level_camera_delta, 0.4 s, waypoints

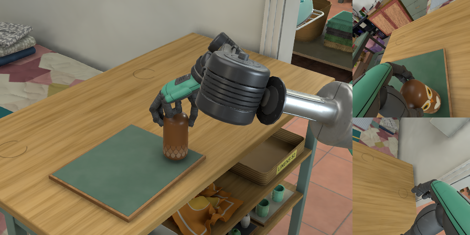R 314 397 1334, 0 100 0, -44 0 90, 96, tips 15 -12 123, 21 106 124, 4 106 125, -13 107 122, -28 104 102. L 17 636 1046, 1 100 1, 99 0 -13, 53, tips 15 -14 124, 24 -82 125, 6 -82 125, -10 -42 56, -22 -42 51. Camera 753, 1 52 86, 100 -3 0

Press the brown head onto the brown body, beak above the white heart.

R500501500 L500506502498500501485t502478495i499510499m500511498r500499500l500500500
